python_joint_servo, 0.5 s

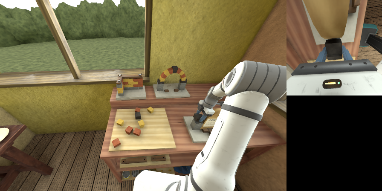R joints 23 29 105 6 49 -127, 533 -185 159, -1 9 -100, -99 -16 0, 48. Torso joints 531. Base. Head 8 39. Camera 9 161 753, 77 10 -63, 13 -99 0
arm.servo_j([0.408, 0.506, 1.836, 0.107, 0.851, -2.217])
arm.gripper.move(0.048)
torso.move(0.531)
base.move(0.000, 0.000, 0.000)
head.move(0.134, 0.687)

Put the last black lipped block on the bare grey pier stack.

arm.servo_j([0.421, 0.544, 1.838, 0.101, 0.807, -2.219])
arm.gripper.move(0.042)
